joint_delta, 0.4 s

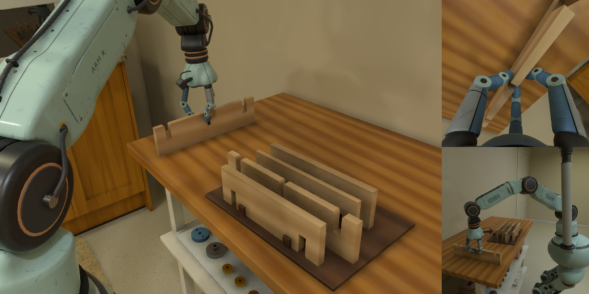R joints -58 50 62 -11 66 -45, 328 534 910, 1 -6 -100, -31 95 -6, 23, tips 0 -13 148, 19 13 146, -19 13 146. Torso joints 254. Base. Camera 116 -414 1315, 23 86 -46, 95 -29 -7

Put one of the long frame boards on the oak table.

R500502499500500500487t500515494i506493501m497494501 B500500500
